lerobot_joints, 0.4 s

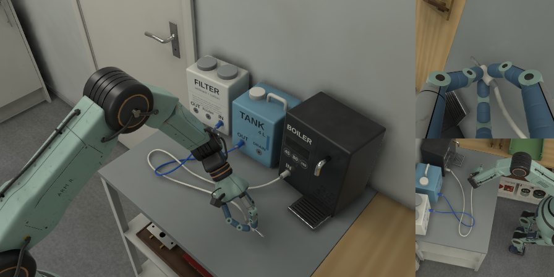R joints -11 46 94 -62 57 -39, 526 -74 66, 9 -71 -69, -8 69 -72, 10, tips 0 -11 144, 13 5 145, -13 5 145. Torso joints 276. Camera 132 -526 943, 38 63 -68, 83 -55 -4
{"j1.pos": -11.2, "j2.pos": 45.8, "j3.pos": 94.3, "j4.pos": -61.6, "j5.pos": 56.9, "j6.pos": -38.7, "grip.pos": 7, "thumb_x.pos": 0.0, "thumb_y.pos": -10.8, "thumb_z.pos": 144.1, "index_x.pos": 13.4, "index_y.pos": 5.1, "index_z.pos": 144.8, "middle_x.pos": -12.9, "middle_y.pos": 5.0, "middle_z.pos": 145.0, "t1.pos": 275.6}

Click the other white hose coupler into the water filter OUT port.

{"j1.pos": -14.5, "j2.pos": 39.9, "j3.pos": 106.8, "j4.pos": -78.5, "j5.pos": 55.7, "j6.pos": -34.2, "grip.pos": 0, "thumb_x.pos": 0.0, "thumb_y.pos": -6.8, "thumb_z.pos": 142.1, "index_x.pos": -3.6, "index_y.pos": 1.1, "index_z.pos": 135.8, "middle_x.pos": 4.1, "middle_y.pos": 1.0, "middle_z.pos": 136.1, "t1.pos": 275.6}
